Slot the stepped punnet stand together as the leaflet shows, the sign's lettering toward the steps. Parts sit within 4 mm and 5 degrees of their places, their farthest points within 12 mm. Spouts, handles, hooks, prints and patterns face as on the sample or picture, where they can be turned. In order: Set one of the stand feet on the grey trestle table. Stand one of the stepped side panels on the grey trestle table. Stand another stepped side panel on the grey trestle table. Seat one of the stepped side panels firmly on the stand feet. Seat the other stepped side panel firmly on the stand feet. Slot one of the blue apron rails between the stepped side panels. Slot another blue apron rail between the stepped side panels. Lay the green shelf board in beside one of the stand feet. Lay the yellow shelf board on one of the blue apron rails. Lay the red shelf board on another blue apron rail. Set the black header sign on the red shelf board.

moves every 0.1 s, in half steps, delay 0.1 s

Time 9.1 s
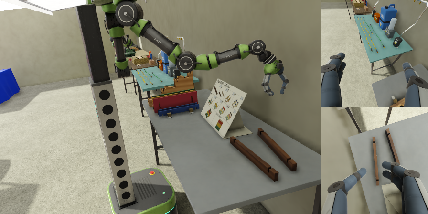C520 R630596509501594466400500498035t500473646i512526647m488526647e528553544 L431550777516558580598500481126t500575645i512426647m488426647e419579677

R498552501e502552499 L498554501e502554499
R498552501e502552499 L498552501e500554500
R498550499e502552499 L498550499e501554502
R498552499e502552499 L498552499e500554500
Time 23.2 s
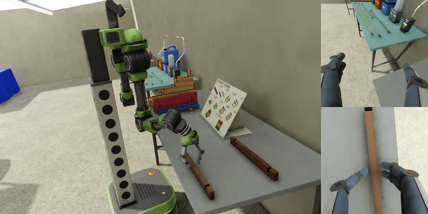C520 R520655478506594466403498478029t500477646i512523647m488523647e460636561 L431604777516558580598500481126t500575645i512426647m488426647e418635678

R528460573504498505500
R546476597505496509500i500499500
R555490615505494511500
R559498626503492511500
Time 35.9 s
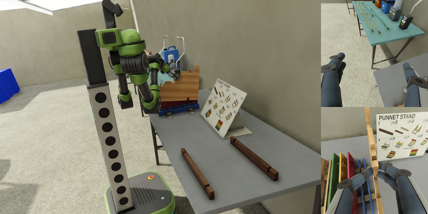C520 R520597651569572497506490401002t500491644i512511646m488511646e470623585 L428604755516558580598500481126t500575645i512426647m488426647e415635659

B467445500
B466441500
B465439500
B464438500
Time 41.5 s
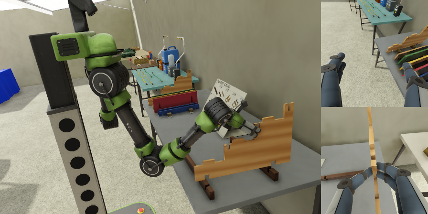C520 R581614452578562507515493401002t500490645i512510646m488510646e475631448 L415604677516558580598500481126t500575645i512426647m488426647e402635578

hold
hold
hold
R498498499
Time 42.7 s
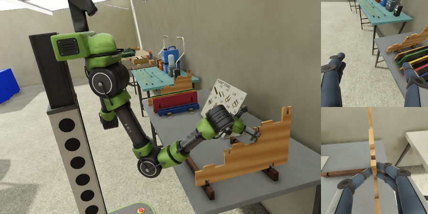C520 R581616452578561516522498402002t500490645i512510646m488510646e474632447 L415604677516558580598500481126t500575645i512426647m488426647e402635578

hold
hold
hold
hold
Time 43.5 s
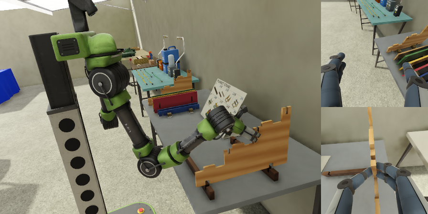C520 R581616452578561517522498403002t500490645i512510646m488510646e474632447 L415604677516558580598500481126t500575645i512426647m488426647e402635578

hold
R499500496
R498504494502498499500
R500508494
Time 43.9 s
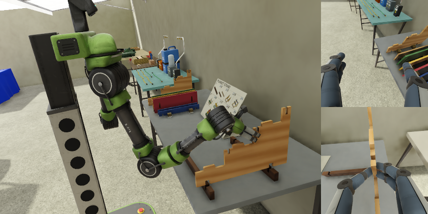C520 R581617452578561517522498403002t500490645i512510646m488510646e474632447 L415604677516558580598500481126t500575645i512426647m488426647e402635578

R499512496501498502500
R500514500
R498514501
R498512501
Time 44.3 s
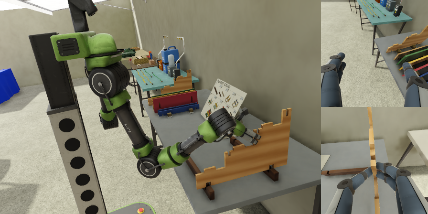C520 R581619452577561518523499403002t500490645i512510646m488510646e474632447 L415604677516558580598500481126t500575645i512426647m488426647e402635578

hold
hold
hold
hold
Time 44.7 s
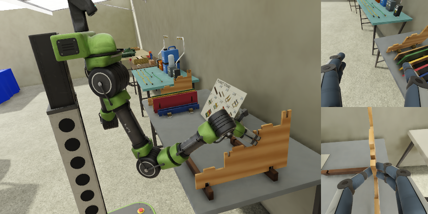C520 R581620452577562518523499403002t500490645i512510646m488510645e473632447 L415604677516558580598500481126t500575645i512426647m488426647e402635578

hold
R498498501502500499500t500526486m500476487
R498500501502498501500
R500502500504496501500
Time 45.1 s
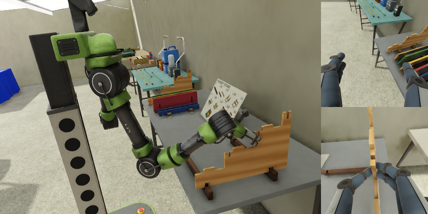C520 R581620452577562518523499403002t500490645i512510646m488510645e473632447 L415604677516558580598500481126t500575645i512426647m488426647e402635578

R500504500505496503500
hold
hold
hold
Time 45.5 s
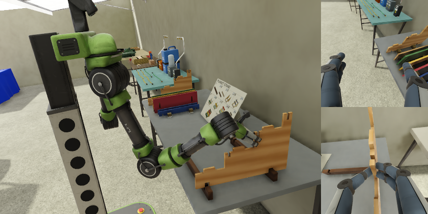C520 R582621452575562521525502403002t500490645i512510646m488510645e474632447 L415604677516558580598500481126t500575645i512426647m488426647e402635578

R496500501504498499500
R496502499506496498500
R494504500508494498500
R493506498508494500500
hold
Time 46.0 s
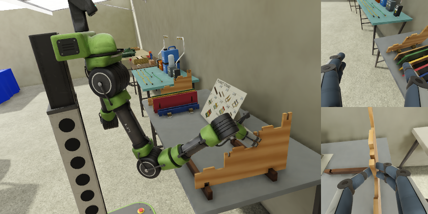C520 R581621452576561524527504404002t500490645i512509646m488510645e474632447 L415604677516558580598500481126t500575645i512426647m488426647e402635578

hold
R500502500502498499500
hold
hold
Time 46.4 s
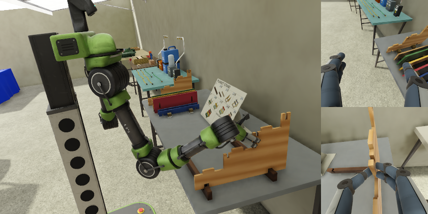C520 R580622452575561526529506404002t500490645i512509646m488509645e473632446 L415604677516558580598500481126t500575645i512426647m488426647e402635578

hold
R500504500t500527485i500478488
R502506499502502499500
hold
R502508499
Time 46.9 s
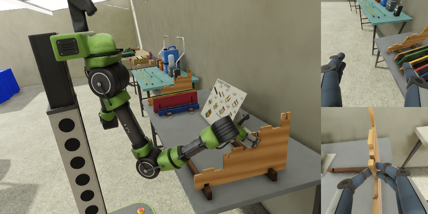C520 R580622452575560527529506404002t500490645i512509645m488509645e473632446 L415604677516558580598500481126t500575645i512426647m488426647e402635578

R502512499502502501500
R502514499
R502514499
hold
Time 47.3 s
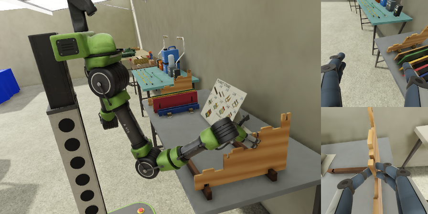C520 R581623452576560526528507404002t500490645i512509645m488509645e473632447 L415604677516558580598500481126t500575645i512426647m488426647e402635578

hold
R498506499500500500500
R496502499499502498500
R496498499
R496492499499504496500t500527484m500477488
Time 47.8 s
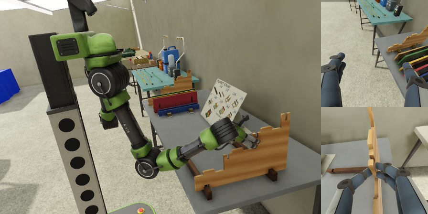C520 R580623452576559526527506404002t500490645i512509645m488509645e472632447 L415604677516558580598500481126t500575645i512426647m488426647e402635578

R493488498499504496500
R491486498
R493486498501502496500
hold
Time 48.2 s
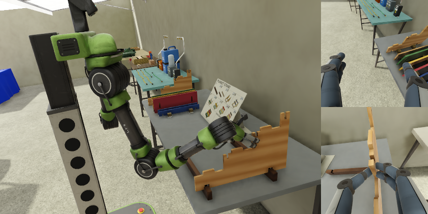C520 R580621452577558524526505404002t500490645i512509645m488510645e471633447 L415604677516558580598500481126t500575645i512426647m488426647e402635578

hold
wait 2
R500500500500502500500
R500504500501502502500
R502508499499502504500
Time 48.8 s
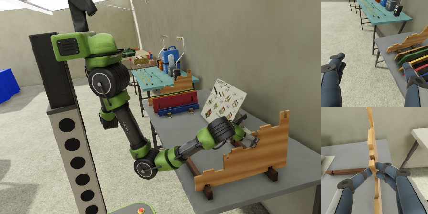C520 R580621452578558524525505403002t500490645i512509645m488510645e471633447 L415604677516558580598500481126t500575645i512426647m488426647e402635578

R502508499
R504508499499500504500
R504506501
R502504499
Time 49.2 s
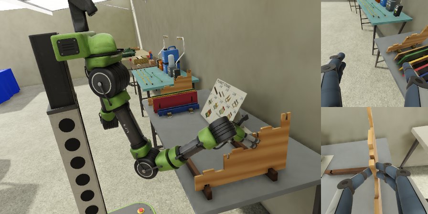C520 R581623452577560523525505403002t500490645i512509645m488510645e472632447 L415604677516558580598500481126t500575645i512426647m488426647e402635578

hold
hold
hold
R491500497
R484502496501502498500
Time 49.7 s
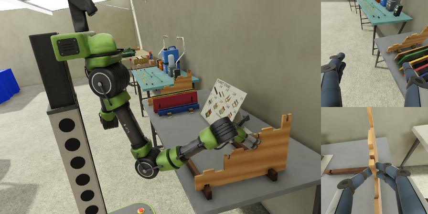C520 R581624452576560523525506403002t500490645i512509645m488510645e472632447 L415604677516558580598500481126t500575645i512426647m488426647e402635578

R482502495503502495500
R486502496
R489502497503500495500
R491502498501500496500
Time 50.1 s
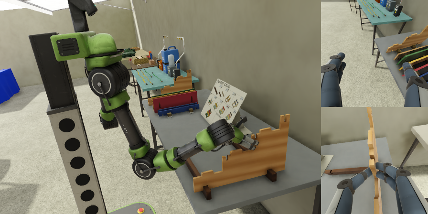C520 R579624451578558523525506403002t500490645i512509645m488510645e469633448 L415604677516558580598500481126t500575645i512426647m488426647e402635578

hold
hold
hold
R500506500
R500512500
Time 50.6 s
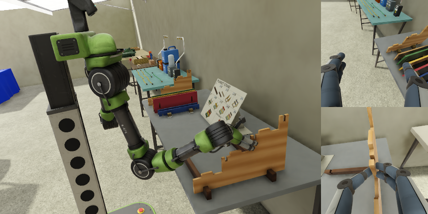C520 R578624451578557523525506403002t500490645i512509645m488510645e467634448 L415604677516558580598500481126t500575645i512426647m488426647e402635578

R500520500
R502526499
R504528499
R501518498
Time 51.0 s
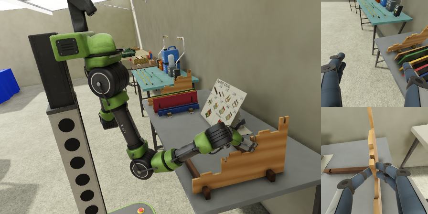C520 R578627451578557523525506403002t500490645i512509646m488510645e466634449 L415604677516558580598500481126t500575645i512426647m488426647e402635578

R499514498
Rt500527484m500478489
hold
hold
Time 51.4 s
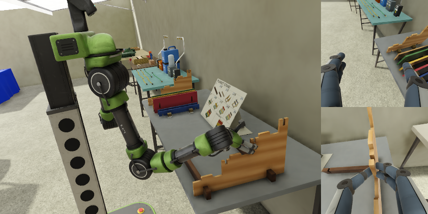C520 R578628451579557523525505403002t500490645i512509645m488510645e466634449 L414604677516558580598500481126t500575645i512426647m488426647e402635578

R499506498
R495504497
R491502497
R488500495
R488500495
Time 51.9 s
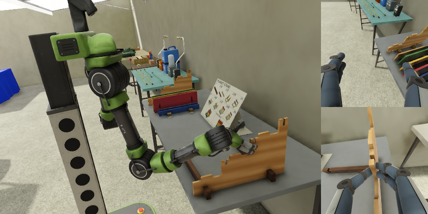C520 R577628451579557523525505403002t500490645i512509646m488510645e465634449 L415605677516558580598500481126t500575645i512426647m488426647e402635578

hold
hold
hold
hold
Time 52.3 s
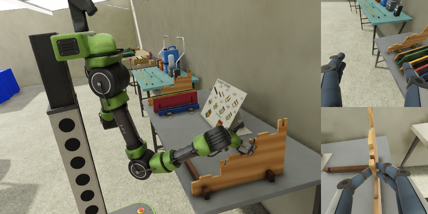C520 R576628451578557523525506403002t500490645i512509646m488510645e465634449 L415604677516558580598500481126t500575645i512426647m488426647e402635578

hold
R493498498
R491498498
R489498497
R487498498
hold
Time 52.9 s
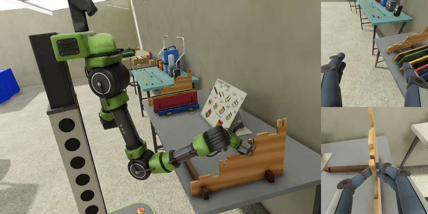C520 R575628450578558523524506403002t500490645i512509646m488510645e464634449 L415604677516558580598500481126t500575645i512426647m488426647e402635578

R493498498
hold
hold
R502498499
R508498500
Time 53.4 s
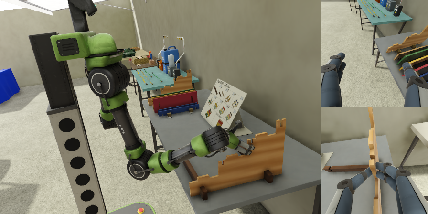C520 R574628450578558523525506403002t500490645i512509646m488510645e463635449 L415604677516558580598500481126t500575645i512426647m488426647e402635578

R513498502
R515498502
R513498502
R513498502
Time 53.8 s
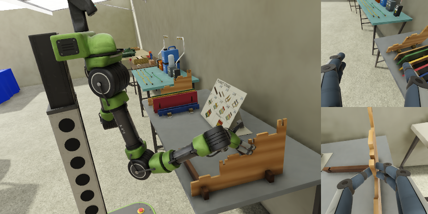C520 R577628451578558523525506403002t500490645i512509646m488510645e465634449 L415604677516558580598500481126t500575645i512426647m488426647e402635578

Rt500528483
hold
hold
hold
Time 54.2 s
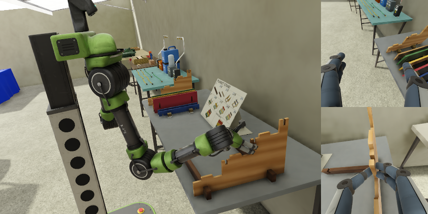C520 R578628451578558523525506403002t500490645i512509646m488510645e466634449 L415604677516558580598500481126t500575645i512426647m488426647e402635578

R502498499
R504498501
R506498500
R507498502
R504498501
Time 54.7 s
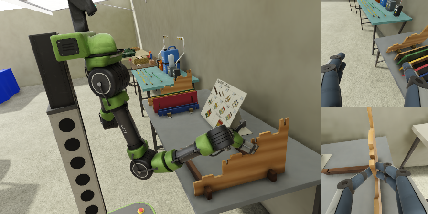C520 R579628451578558523525506403002t500490645i512509646m488510645e467634449 L415604677516558580598500481126t500575645i512426647m488426647e402635578

hold
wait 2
Rt500515493i500489495m500489496
Rt500499500i500499500m500499500
Rt500498500i500501500m500501500
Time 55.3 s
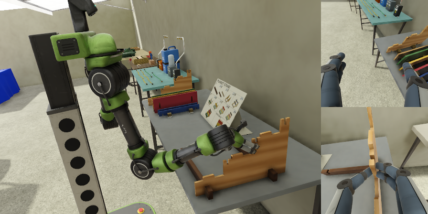C520 R580628451578558523525506403004t500489645i512510646m488510646e467634449 L415604677516558580598500481126t500575645i512426647m488426647e402635578

Rt500498500i500502500m500502500
R498500501t500497500i500504500m500504500
Rt500496500i500505500m500505500
Rt500496500
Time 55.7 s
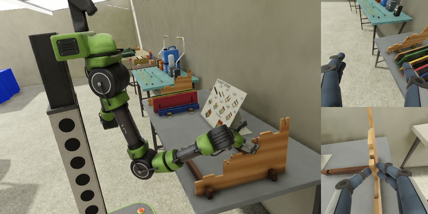C520 R580628451578557523525506403012t500485646i512514646m488514646e467634449 L415604677516558580598500481126t500575645i512426647m488426647e402635578

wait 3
Ri500501501
hold
Ri500501500
hold
R491494497
R479484494
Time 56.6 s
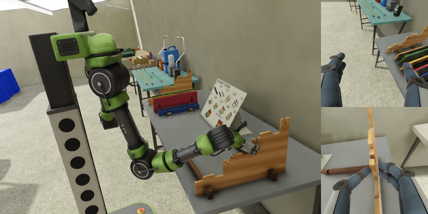C520 R579628451578557523525506403017t500482646i512517646m488516646e467634449 L415604677516558580598500481126t500575645i512426647m488426647e402635578

R463474494
R449464497
R443462517
R444462550498500501500
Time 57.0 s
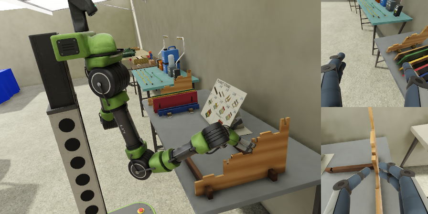C520 R571623452579557523524506403017t500482646i512517646m488516646e463635449 L415604677516558580598500481126t500575645i512426647m488426647e402635578

R450468586496498501500
R459478615495498504500
R466486629495500504500
R470490636497500505500
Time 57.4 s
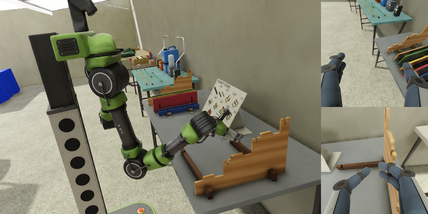C520 R565619471577560521524503403017t500482646i512517646m488516646e457636454 L415604677516558580598500481126t500575645i512426647m488426647e402635578

R472494636497502505500
R474494637497502505500
R476496637497502505500
R479496638495502506500
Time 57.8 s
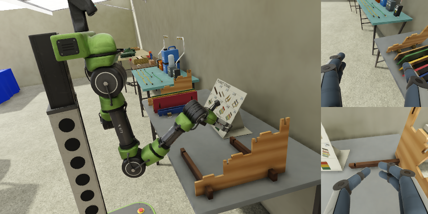C520 R561619494576563519523502403017t500482646i512517646m488516646e454636457 L415604677516558580598500481126t500575645i512426647m488426647e402635578

R481494637495504506500
R483492639493504506500
R485492638495504506500
R485490640495504506500
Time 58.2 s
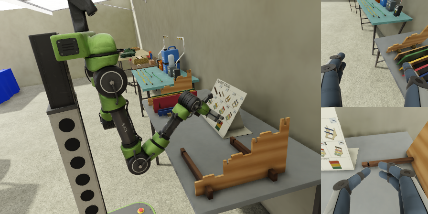C520 R558618517574566514520499402017t500482646i512517646m488516646e459635462 L415604678516558580598500481126t500575645i512426647m488426647e402635578

R487492639496506507500
R489494639496506507500
R491498638496506507500
R492498634496506507500
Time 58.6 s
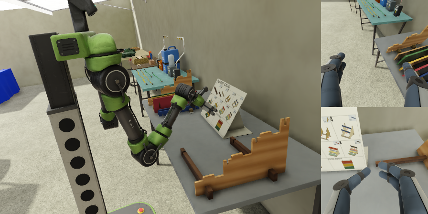C520 R557618540571569509516496401017t500482646i512517646m488516646e467633473 L415605678516558580598500481126t500575645i512426647m488426647e402635578

R494498625495508506500
R493498609497508505500
R493500588497506505500
R494500564499504502500
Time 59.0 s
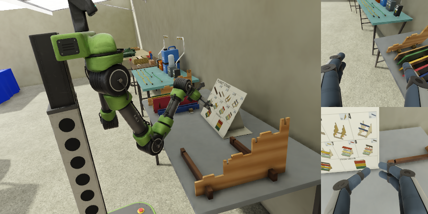C520 R556618558569572504512494401017t500482646i512517646m488516646e472628485 L415605678516558580598500481126t500575645i512426647m488426647e402635578

R496500541
R497498520500502500500
hold
hold
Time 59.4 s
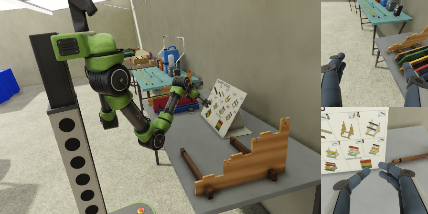C520 R555618562569572503511494401017t500482646i512517646m488516646e473626489 L415605678516558580598500481126t500575645i512426647m488426647e402635578

hold
hold
hold
hold
R501498496
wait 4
B500504500
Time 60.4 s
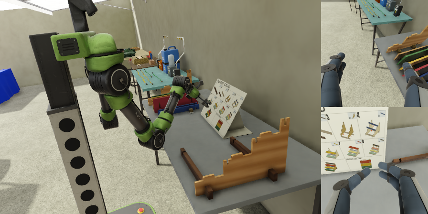C520 R556618562569572503511494401017t500482646i512517646m488516646e473626489 L415605678516558580598500481126t500575645i512426647m488426647e402635578

B500510500
B500518500
B500526500
B500533500
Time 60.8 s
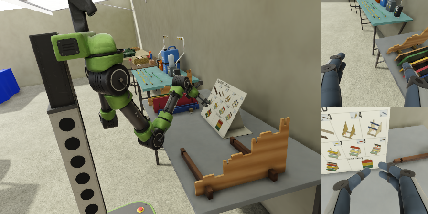C520 R554618566569572504511495401017t500482646i512517646m488516646e471626495 L413604682516557580598500481126t500575645i512426647m488426647e400635584

B499540500
B499546500
B500551500
B500556500
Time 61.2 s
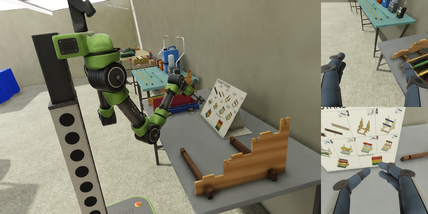C520 R548618582569572503511494401017t500482646i512517646m488516646e464626512 L407604698516558580598500481126t500575645i512426647m488426647e393635602

B500560500
B499564499
B499566499
B499568500
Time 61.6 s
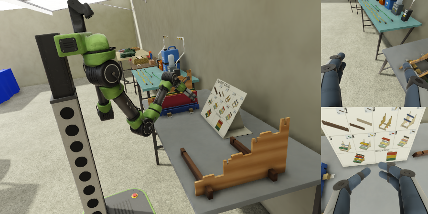C520 R539618606569572503511494401017t500482646i512517646m488516646e455626536 L398604722516558580598500480126t500575645i512426647m488426647e384635626

B500569500
B500569500
B500568500
B499566500
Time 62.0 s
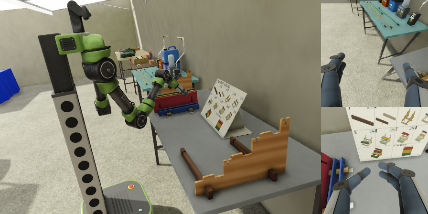C520 R528618633569572503511494401017t500482646i512517646m488516646e444626563 L388605749516558580598500480126t500575645i512426647m488426647e373635653

B499564500
B499560500
B500556500
B500551500
